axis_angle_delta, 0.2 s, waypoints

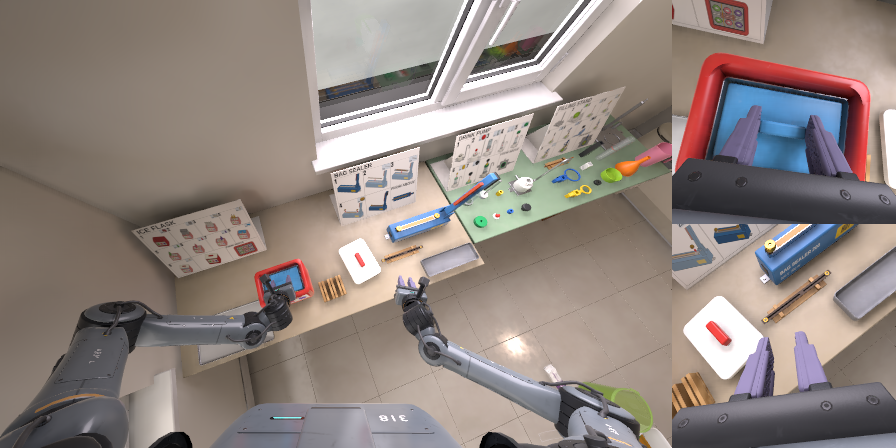R 323 -260 207, 63 -11 -77, -17 -99 0, 26. L 319 207 207, 53 19 -82, 34 -94 0, 50. Base. Head 0 69. Camera 216 0 1074, 36 0 -93, 0 -100 0

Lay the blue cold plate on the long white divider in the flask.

right position: 0.1 0.1 0.0; rotation: 0.10 0.99 0.07 0.9
left position: 0.0 0.1 0.1; rotation: -0.71 0.69 -0.10 0.2; gripper: 6.3
base: 0.0 0.0 0.0
head: 0.5 0.0
